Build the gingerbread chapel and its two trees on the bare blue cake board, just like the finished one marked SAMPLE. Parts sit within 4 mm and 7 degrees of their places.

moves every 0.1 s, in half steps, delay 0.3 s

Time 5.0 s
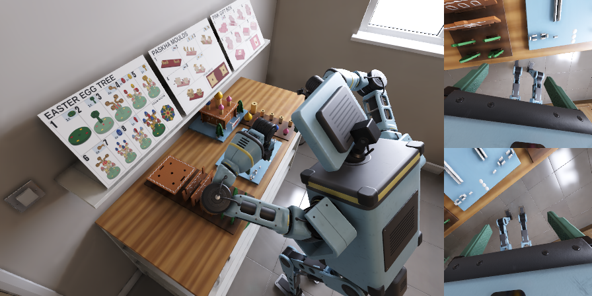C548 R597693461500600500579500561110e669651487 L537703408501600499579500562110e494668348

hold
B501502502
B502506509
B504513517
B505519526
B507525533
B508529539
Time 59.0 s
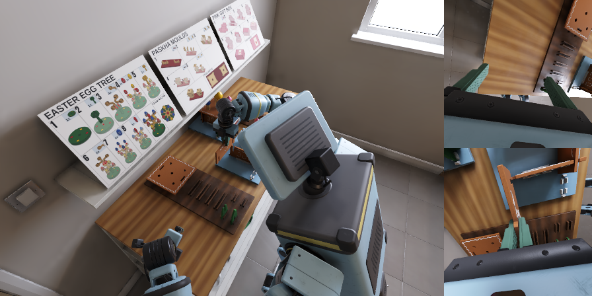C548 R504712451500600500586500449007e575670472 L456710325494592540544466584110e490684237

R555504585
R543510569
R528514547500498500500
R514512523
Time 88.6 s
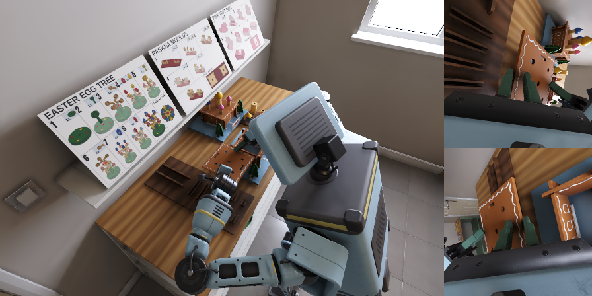C548 R517720449429566477540565565022e624684500 L496720414485566574539435566021e480693301

B496462500
B496462500
B497463500
B497464500
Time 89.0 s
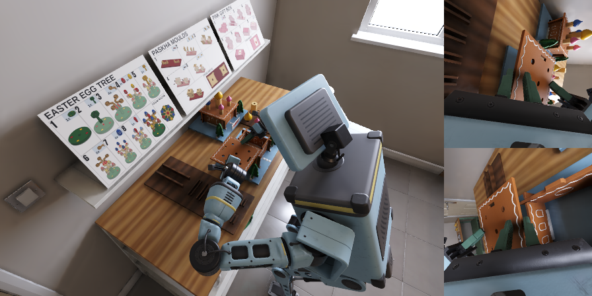C548 R525720460429566477540565565022e631684510 L504720426485566574539436566021e487693311

B497466500
B497468500
B497471500
B497473500
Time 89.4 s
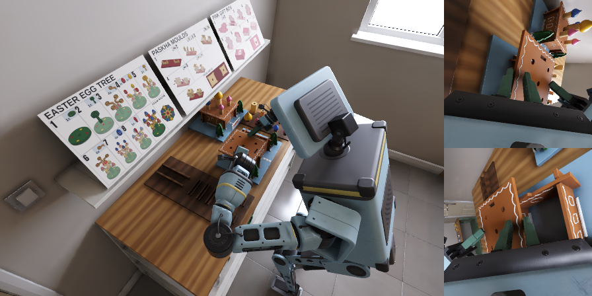C548 R535720473429566477540565565022e641684523 L514720439485566574539436566021e497693324

B498476500
B499481500
B499485500
B499489500
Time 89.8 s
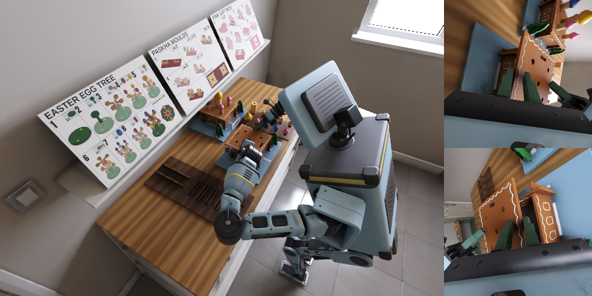C548 R542720484429566477540565565022e648684534 L521720449485566574539436566021e505693335

B499494500
hold
hold
hold
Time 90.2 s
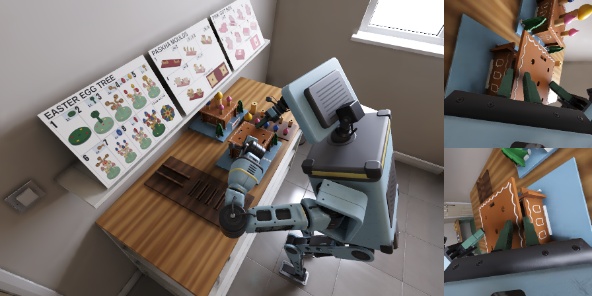C548 R546720489429566477540565565022e652684540 L525720454485566574539436566021e508693340

hold
hold
R496512496503496497500 L506514505500500497500
R494524497503494494500 L505530507501498496500
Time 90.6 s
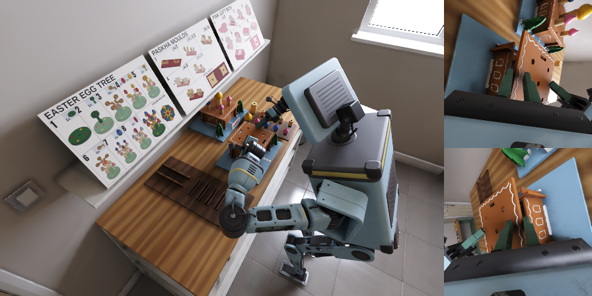C548 R546720488429566477540565565022e653684540 L525720454485566574539436566021e509693341

R494528497 L505534507501498496500
R497524494501496499500 L505524507
R498514493 L506514505
hold
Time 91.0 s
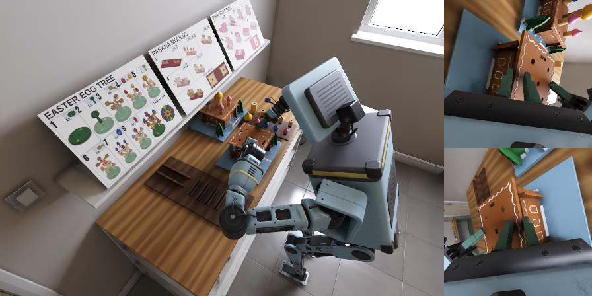C548 R545724489431568476540564566022e652684540 L525724454486566574537434566021e509695341

hold
hold
R497502492 L504500504
R498506490 L504506504
R498510490 L504510504
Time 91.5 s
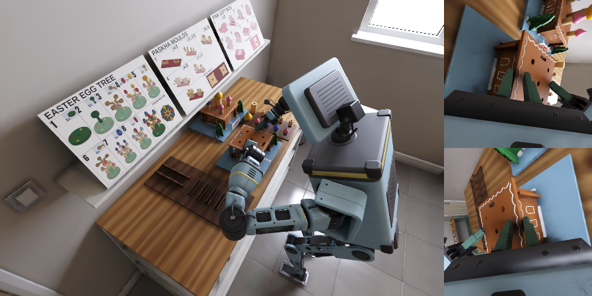C548 R545726489431569476540563566022e652686540 L525727454486566574536434566021e509697341

R498510490 L504510504
R498510490 L504510504
R498510493 L503510506
R498510493 L503508506
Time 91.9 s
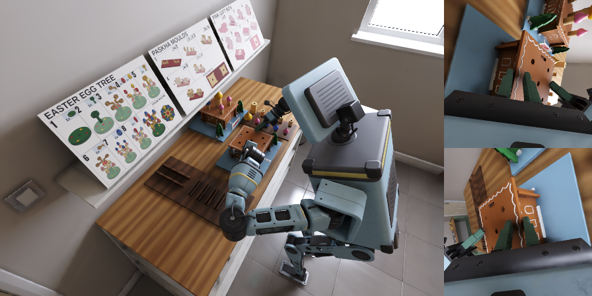C548 R545728489431569476540563566022e651686540 L525728454486566574536434566021e509698340

L503504506
L504502504500502500500
hold
hold
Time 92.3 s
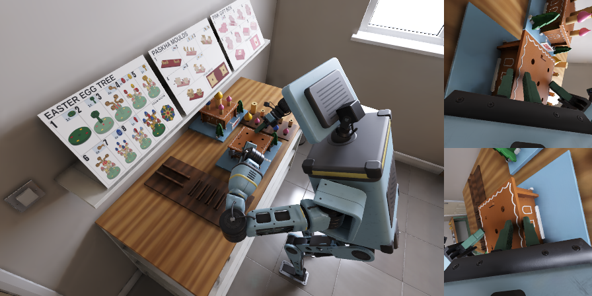C548 R545730489431568476540563566022e651687540 L525730454486566574536434566021e510700340

R498502493501498499514 L503502506497502500512
hold
hold
R500500500500500500500
R505494507 L497494494
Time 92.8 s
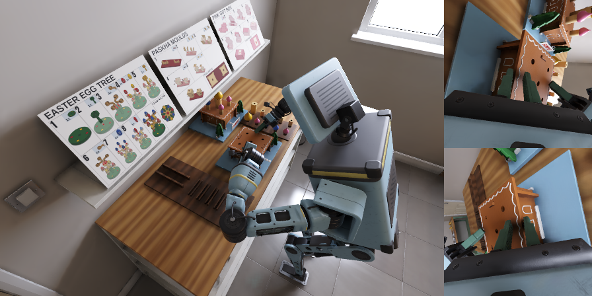C548 R545730488431568476540563566030e651687540 L525730454486566574537434565022e510700340

R514482523 L489484482
R521478546503498494500 L481476467e502478462
R525488568508496483500 L477472457e504476447
R526504585511494473500 L469474448e509478436
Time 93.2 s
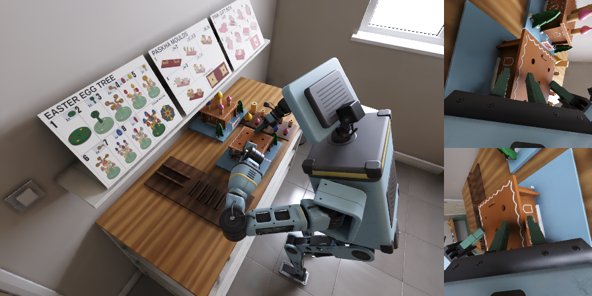C548 R546729489431569476540563567036e653687540 L525730453487567573537435566033e510699339

R526514596515492465500 L461474438e516480428
R525516601516490461500 L460474431500500500500e522480422
R528518603519488458500e470480497 L458474430e526482424
R528518603519490458500e463480496 L460474431e529484429
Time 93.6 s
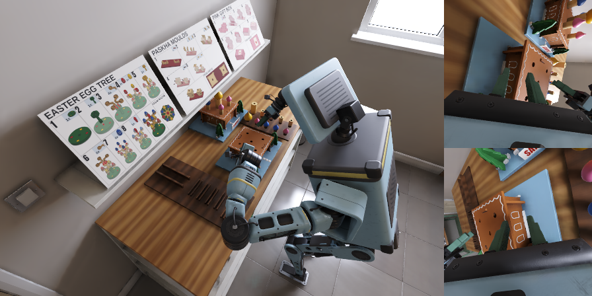C548 R550728502440577478545555571036e657685540 L520725445486566574537434566033e511695330

R527518605518490459500e456484495 L458474430e533486428
R527520605518490459500e452488494 L458476433e534488436
R525520601519492461500e447490493 L461478438
R523522588517492467500e449494494 L468482446
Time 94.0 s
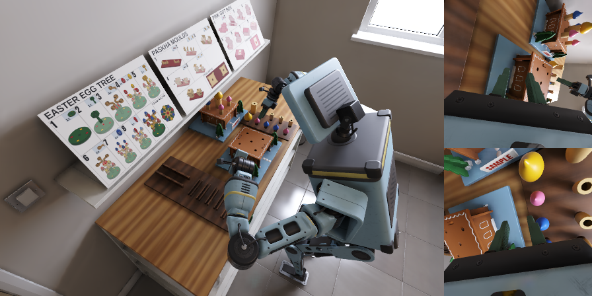C548 R556731525467593486551530580036e652681540 L511719430486566574537434566033e516691313

R514522562511494475500 L478486461
R509518538509498484500 L486492477
R504510517 L494496492
hold
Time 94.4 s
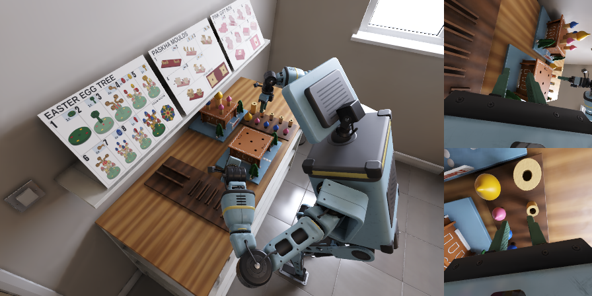C548 R562736545495600495550507586036e642679538 L503714417486566574537434566033e523689301

L500500500
hold
R500510500
R502530504
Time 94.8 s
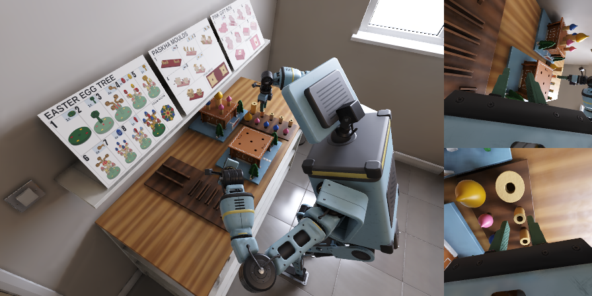C548 R563738550502600499550500587036e639679538 L501713414486566574537434566033e525689299

R500544506500502503500
R500544503
R500530500
R500514500
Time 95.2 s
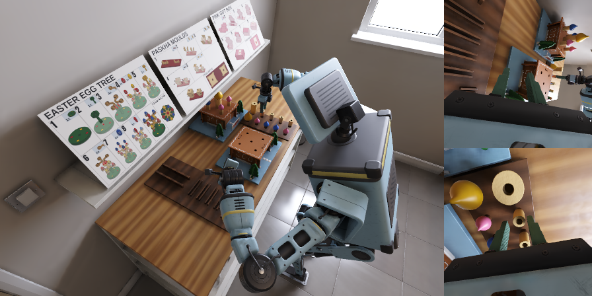C548 R563742551502600499550500587036e639680538 L501713413486566574537434566033e525689299

hold
hold
R500500500500500500488
hold
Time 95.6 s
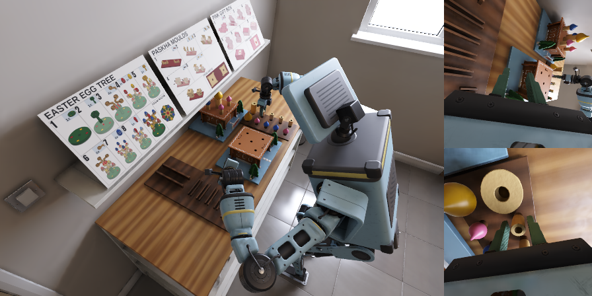C548 R563748551500600499551501586036e639683538 L501713413486566574537434566033e525689299

hold
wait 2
R500496500
R500490500
R500484500
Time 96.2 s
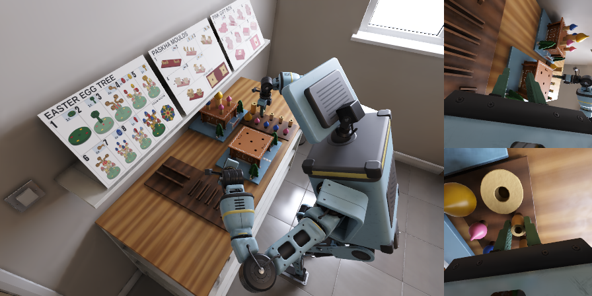C548 R563748551500600499551501586025e639683538 L501713413486566574537434566033e525689299

R500478500
R500466500
R500454500
R497442494
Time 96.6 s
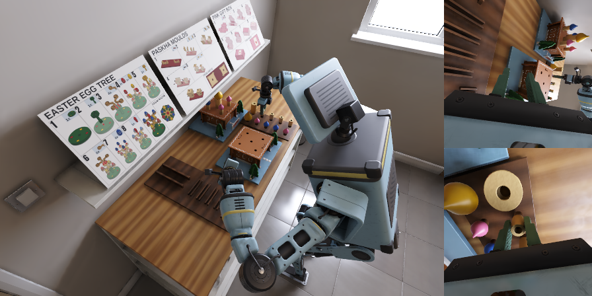C548 R563745551500600499551501586025e639683538 L501713413486566574537434566033e525689299

R494436486e494470495
R482440460e483466492
R467450432
R457462413
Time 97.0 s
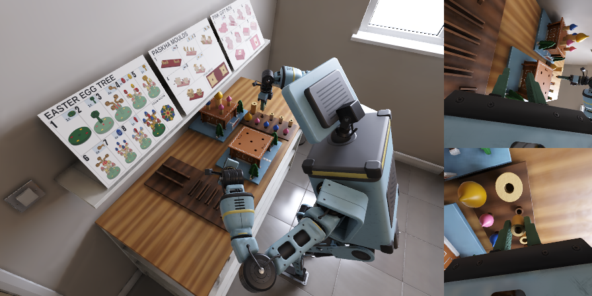C548 R563734550500600499551501586025e640679538 L501713414486566574537434566033e525689299

R454468407
R454478407
R453482406e448482477
R453484403e442478472
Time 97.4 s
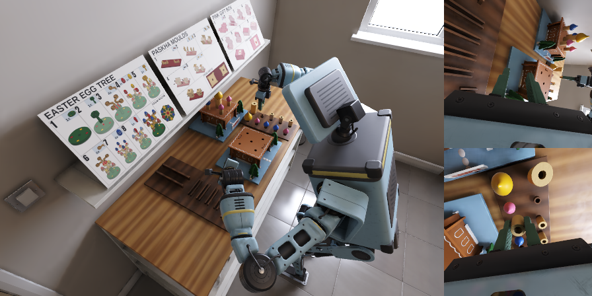C548 R555724535501600499551500586025e634673536 L501713413486566574537434566033e525688299

R453486403
R454488405
R453490406
R451490405
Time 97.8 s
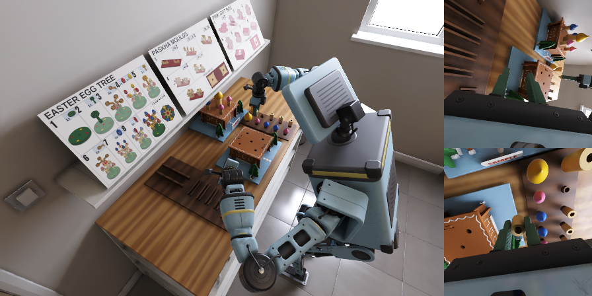C548 R545720515501600499551500586025e623669531 L501713413486566574537434566033e525688299

R453492403e437486451
R453494403e435486444 L500500500
R453496406e439492442
R454500407e442496439
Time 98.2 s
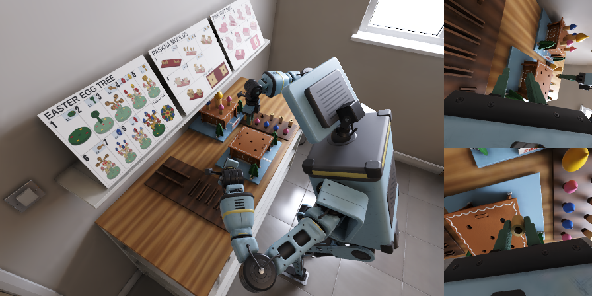C548 R535718494501600499551500586025e610667523 L501713414486566574537434566033e525688299

R456504414
R465514434
R480520460
R492516482
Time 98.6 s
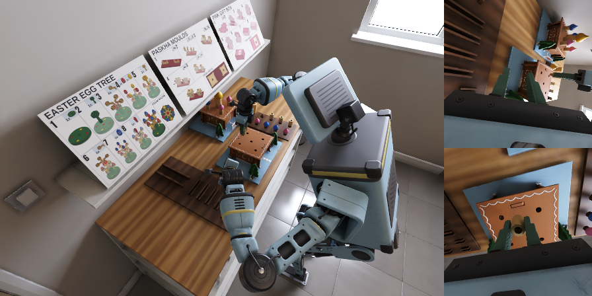C548 R525718473501600499551500586025e596665510 L501713414486566574537434566033e525688299

hold
R500500500
hold
hold
